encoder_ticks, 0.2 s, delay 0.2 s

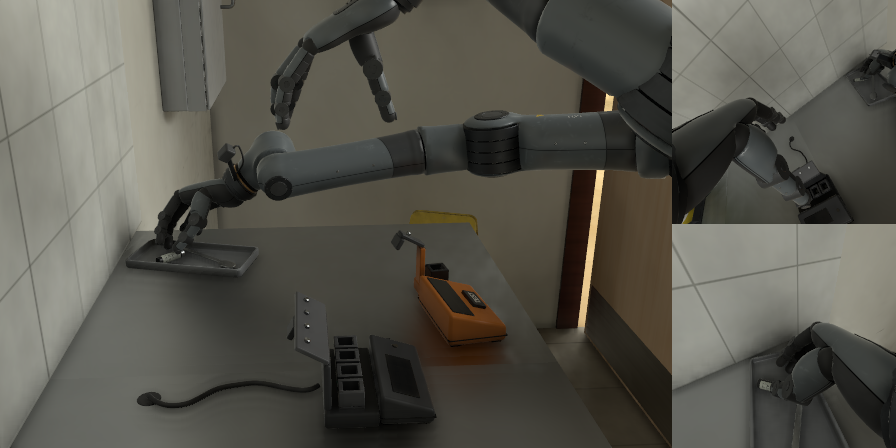R joints 71 49 -70 39 75 -30 73, 857 -412 32, 48 45 -76, 69 -72 1, 22, tips 17 27 124, 25 66 125, 6 66 125, -13 40 65. L joints 114 30 -63 58 -105 93 -129, 597 -91 311, 0 0 -100, -100 0 0, 96, tips 17 13 122, 29 -106 123, 6 -107 125, -18 -107 121. Torso joints 580. Camera 635 720 481, -4 -94 -35, -100 5 -1
2853,2603,1251,2494,2901,1708,2878,22,17,27,124,25,66,125,6,66,125,-13,40,65,3343,2385,1332,2703,858,3105,581,96,17,13,122,29,-106,123,6,-107,125,-18,-107,121,580

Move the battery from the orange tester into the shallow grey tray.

2872,2635,1263,2534,2890,1670,2890,23,17,27,124,25,67,124,6,66,125,-13,40,66,3343,2386,1332,2704,858,3105,582,96,17,13,122,29,-106,123,6,-107,125,-18,-107,121,580
